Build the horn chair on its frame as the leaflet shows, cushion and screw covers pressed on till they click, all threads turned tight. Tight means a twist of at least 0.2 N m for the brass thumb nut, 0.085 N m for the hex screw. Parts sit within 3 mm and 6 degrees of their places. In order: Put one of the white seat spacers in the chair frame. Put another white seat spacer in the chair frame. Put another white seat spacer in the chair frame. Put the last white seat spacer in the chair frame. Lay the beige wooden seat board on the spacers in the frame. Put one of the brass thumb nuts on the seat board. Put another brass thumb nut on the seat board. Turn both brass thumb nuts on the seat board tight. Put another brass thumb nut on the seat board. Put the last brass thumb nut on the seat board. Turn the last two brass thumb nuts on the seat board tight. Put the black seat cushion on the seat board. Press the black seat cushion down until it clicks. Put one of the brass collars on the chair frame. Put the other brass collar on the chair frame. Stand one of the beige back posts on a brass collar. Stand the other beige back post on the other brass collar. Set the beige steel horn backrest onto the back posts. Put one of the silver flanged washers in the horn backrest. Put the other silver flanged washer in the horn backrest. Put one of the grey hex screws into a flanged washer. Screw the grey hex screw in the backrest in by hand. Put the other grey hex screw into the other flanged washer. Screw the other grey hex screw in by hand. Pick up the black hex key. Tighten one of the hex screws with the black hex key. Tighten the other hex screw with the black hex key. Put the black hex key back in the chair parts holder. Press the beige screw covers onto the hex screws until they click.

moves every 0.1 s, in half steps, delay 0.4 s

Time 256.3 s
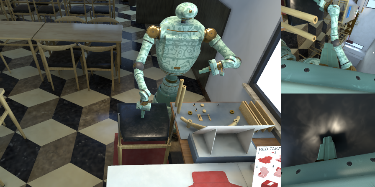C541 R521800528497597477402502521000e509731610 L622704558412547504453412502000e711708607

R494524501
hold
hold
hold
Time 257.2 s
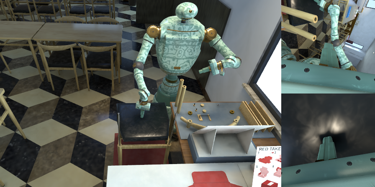C541 R520800528497597477402502521000e509731610 L623704558412547504453412502000e712708608

R505516495
R505520495
R505522495
R505524495
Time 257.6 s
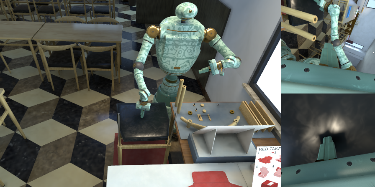C541 R521800528496597478402501521000e509731609 L622704558412547504453412502000e711707607

hold
hold
hold
hold
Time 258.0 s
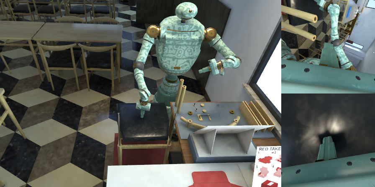C541 R521800528495597477402500521000e510730609 L622704559412547504453412503000e711707608

R500524498 L496514487500498498500
R500522498 L495528479498498498500
L493534477496498497500
R500520498 L493536481497496495500
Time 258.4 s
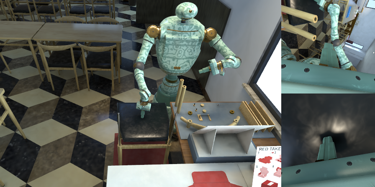C541 R521800527495597477402500521000e510730609 L622704559412547504453412502000e712708608

L495540481495494495500
R500518498 L495542481495494495500
L495544479495494495500
R500516500 L495544479497494495500
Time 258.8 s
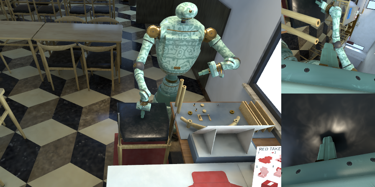C541 R521800527496597477402500521000e510731609 L622710555412548502452412503000e709710608

R500514500 L497546479497494493500
L495548479495494493500
R502512498 L495548479493494493500
L495548479495494493500
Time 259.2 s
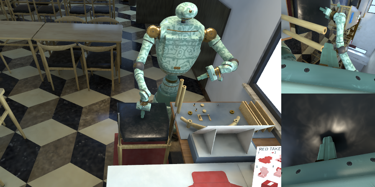C541 R521800527496597477402500521000e510731609 L621719552414551496449414505000e707714609

R500510498 L495548479495494495500
L495548479495494495500
R500508500 L495548479495492493500
L495548477495492493500
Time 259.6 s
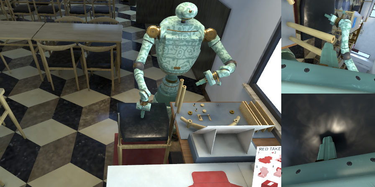C541 R521800527496597477402501521000e509731609 L620729548417555491445417506000e704718610

R500506500 L495548479493492493500
R502504498 L497546479493492493500
L497542479495494493500
R502502498 L495540479495492493500
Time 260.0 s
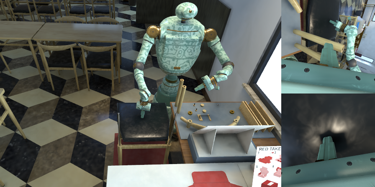C541 R521800527496597477402501521000e509731609 L619740543420558485441420506000e701723611

R500502500 L495538481495492493500
R500500500 L496536483495492493500
L496534483495494493500
R500498500 L496530483495494493500
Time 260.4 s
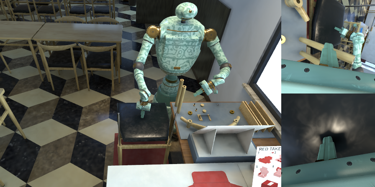C541 R521800527496597477402501521000e509731609 L618749539424561479437423506000e697726612

R500496500 L496528483495492493500
R500496500 L496528483495492493500
L496526485497494493500
R500496500 L498522488497494495500
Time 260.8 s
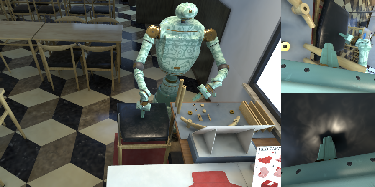C541 R521800527496597477402501521000e509731609 L617757535428564473433426506000e693729612

L498520488497494495500
L498520490497494495500
R500498502 L498520490497494495500
R500496502 L498520490497494493500
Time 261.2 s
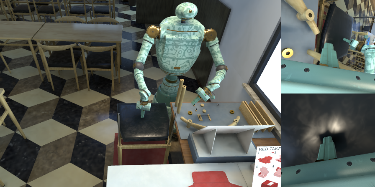C541 R521799527496597477402501521000e509731609 L616763531432566468429430505000e690730611

R500496500 L498520488497494493500
L498520490497496495500
R502496500 L499522492496496497500
L499520494498496498500
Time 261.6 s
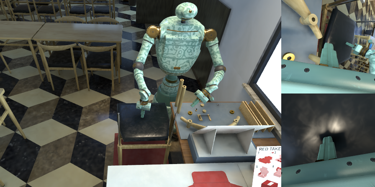C541 R521799527496597477402501521000e509731610 L616768529436568463426432503000e687732611

R500496502 L499522496
L499520496
L500512498
hold
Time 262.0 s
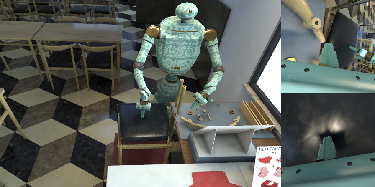C541 R521798527496597477402501521000e509731610 L615773527439569460424435502000e684733611

hold
R503496478492500501500 L500500502
R507496456485500504500
R508494447483500506500
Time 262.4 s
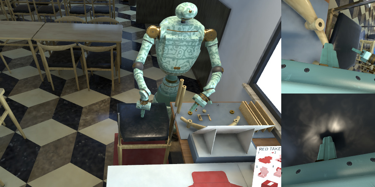C541 R521798527496597477402501521000e508731610 L615776526440569460424435502000e683733611

R508494447481500505500
R508494449481498503500
R506494448481498503500
R508494449481500505500
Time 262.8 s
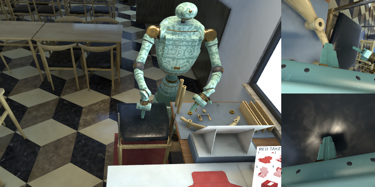C541 R522797521494595471402501521000e511729606 L615776526440569460424435502000e683733611

R507494453483500506500
R504494470488498502500
R501496490
hold
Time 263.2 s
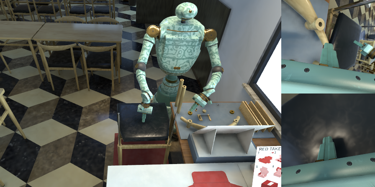C541 R523796510492591458402501520000e516727601 L615776526440569459424435502000e683733611

hold
R500502500
R500506500
R500508500
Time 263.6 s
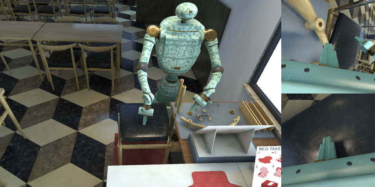C541 R524796504491587452402500520000e517725599 L615776526440569460424435502000e683733611

R500510500
R500510502
R502510502
R502512502
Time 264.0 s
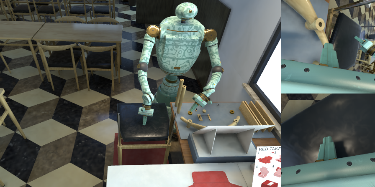C541 R524797504491587452402500520000e518725598 L615776526440569460424435502000e683733611

R500512500
R498512502
R500500502
hold
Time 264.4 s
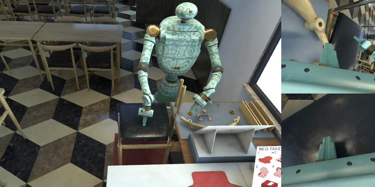C541 R524799504491587452402501520000e519725598 L615776526440569460424435502000e683733611

hold
hold
hold
hold
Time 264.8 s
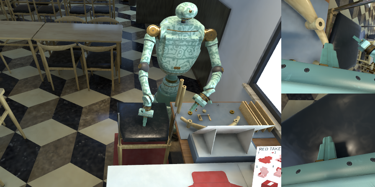C541 R525799504491587452402500520000e519725598 L615776526440569460424435502000e683733611

R498504500
R498506502
R494508501
R490508500
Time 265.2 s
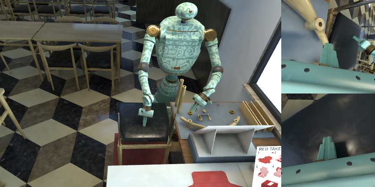C541 R525799504491587452402500520000e519725598 L615776526440569460424435502000e683733611

R486508500
R482508499
R480508499
R482508499
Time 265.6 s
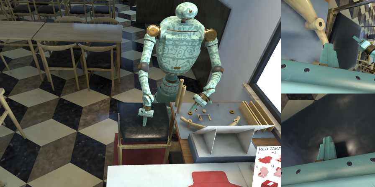C541 R525799504491587452402501520000e520725597 L615776526440569459424435502000e683733611

R492500497
hold
hold
hold
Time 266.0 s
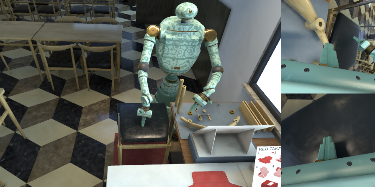C541 R521800504491587452402501520000e519724597 L615776526440569460424435502000e683733611

R501490506
R502478516502502500500
R502480529506502499500
R502490539512500498500
R505498549517500496500
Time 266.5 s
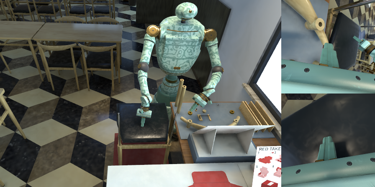C541 R521800504491587452402501520000e518725598 L615776526440569460424435502000e683733611

R504502555521500495500
R505504559525500496500
R505502559525502496500
R506502554521502495500
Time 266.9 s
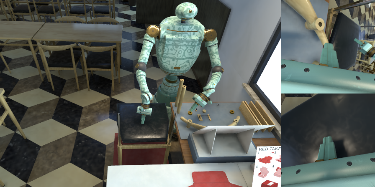C541 R522797511491590458402500520000e513728604 L615776526440569460424435502000e683733611

R503504545517500494500
R502502527510500498500
R500500510
hold
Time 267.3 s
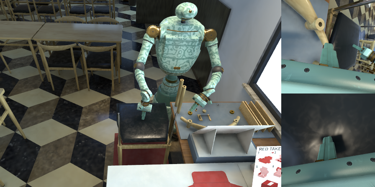C541 R523797524494596473402500521000e510730608 L615776526440569460424435502000e683733611

hold
R500500500
R500504500
R500508500
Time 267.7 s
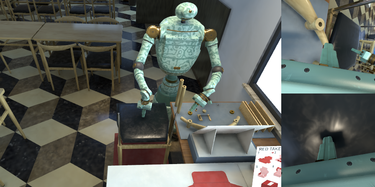C541 R523798528496598479402500521000e509730609 L615776526440569460424435502000e683733611

R502510502
R500510502
R500512502
R500510500
R500500500
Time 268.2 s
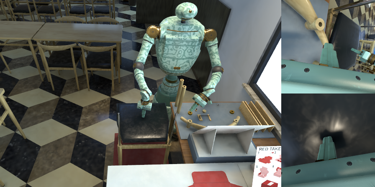C541 R523799528496598479402500521000e510731609 L615776526440569460424435502000e683733611

hold
hold
hold
hold
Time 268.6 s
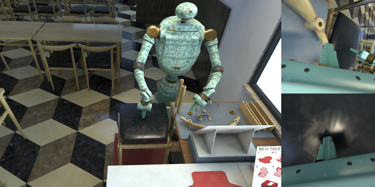C541 R523801528496598479402500521000e510731609 L615776526440569459424435502000e683733611

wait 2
R500504500
R500508502
R499510504
R501510506
R500510510
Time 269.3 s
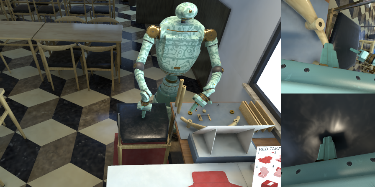C541 R523801528496598479402500521000e510731608 L615776526440569459424435502000e683733611

R500510512
R500512510
R499516506
R499520506
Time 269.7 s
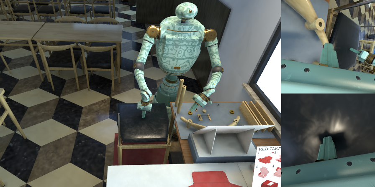C541 R523801529496598479402500521000e510731609 L615776526440569460424435502000e683733611

R499524506
hold
hold
hold
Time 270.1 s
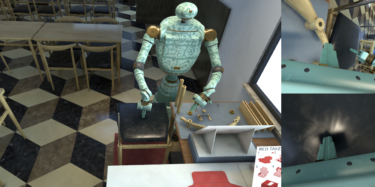C541 R523801529496597478402500521000e509731610 L615776526440569459424435502000e683733611

R499490506 L502482498
R506458503 L506460501
R535430483 L512440504
R569428470498496500513 L521430505499498496510
R595438460494494501500 L542432506496490487507
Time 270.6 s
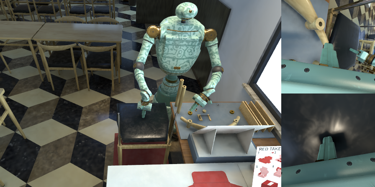C541 R523801530496598479402500521000e509731610 L615775526440569459424435502000e684733611

R604450457492492501540 L561444509493484481540
R607452461492490501538 L575462513490478474540e541490524
R610448466490488502500 L584478517490476472532e538494530
R609444474488488502500 L590494518492476473500e537494534
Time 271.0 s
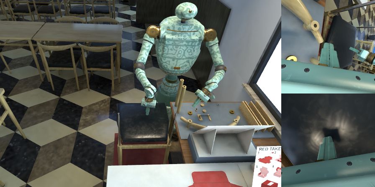C541 R536787524496597477402500519013e514729605 L621761527445571456421439500004e691729611

R608440480486490500500 L592504518492476473500e535494538
R607434488486490500500 L592510522494476475500
R604432495486490500500 L590514524494476475500
R601428501484490500500 L590518524495476477500
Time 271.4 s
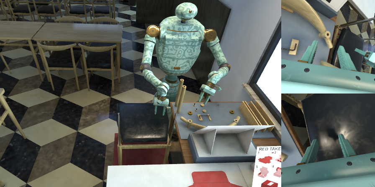C541 R559776516497595469401500511051e527726597 L638755530467576444411455490050e700727617

R600426505482490499500 L590520524495476477500
R599424515482490499500 L587522525495478479500
R595424526482490499500 L585524527497478481500e518496541
R591424538480490499500e549504511 L585526527499478482500e516496539
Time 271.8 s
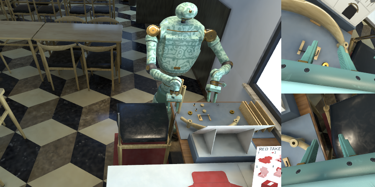C541 R582761515499591459400501503051e538723594 L658758534492577436408470476050e707725625

R588432550478490499500 L583526527498478484500e517494535
R586450563474490498500 L583528527498480484500e515492533
R580474575474490498500 L581528528498480486500
R564516574476490498500 L578530530500480488500
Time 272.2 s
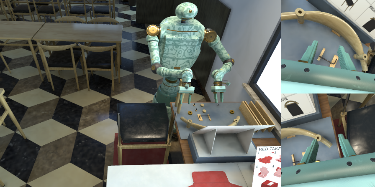C541 R603745520503584446400501495051e549722594 L676763540513575435409482462050e712723634

R546558568480492497500 L579532528500480488500
R530592555486496498500 L577534528500480488500
R520606541490496499500 L572536529500480488500
R512618528 L571542529501480490500
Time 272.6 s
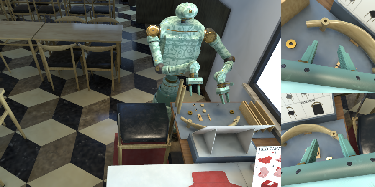C541 R620739534508573432401500488051e555727601 L694769546530572437415491449050e716721641

R505622519 L567548526501482492500
R500624514 L555554522501488494500
R500616512 L542556518501492496500
R500596510 L527546512
